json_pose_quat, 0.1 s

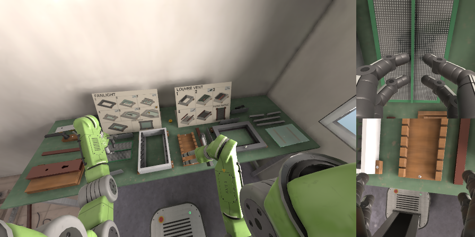R 346 -158 138, 33 16 -93, 11 -99 -13, 126, tips 18 -74 147, 18 74 147, -18 74 147, -18 -74 147. L 519 344 54, 0 0 -100, -100 1 0, 18, tips 18 17 147, 18 -17 146, -18 -17 147, -18 17 147. Base. Camera 109 -13 742, 64 -12 -76, -18 -98 0
{"right": {"position": [0.346, -0.158, 0.138], "rotation": [0.072, -0.982, -0.045, -0.170], "gripper": 0.126, "thumb": [0.018, -0.074, 0.147], "index": [0.018, 0.074, 0.147], "middle": [-0.018, 0.074, 0.147], "ring": [-0.018, -0.074, 0.147]}, "left": {"position": [0.519, 0.344, 0.054], "rotation": [0.000, 0.704, -0.710, 0.000], "gripper": 0.018, "thumb": [0.018, 0.017, 0.147], "index": [0.018, -0.017, 0.146], "middle": [-0.018, -0.017, 0.147], "ring": [-0.018, 0.017, 0.147]}, "base": [0.000, 0.000, 0.000]}

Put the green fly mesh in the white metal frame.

{"left": {"position": [0.519, 0.344, 0.046], "rotation": [-0.002, 0.704, -0.710, 0.001], "index": [0.018, -0.016, 0.147], "middle": [-0.018, -0.016, 0.147]}}
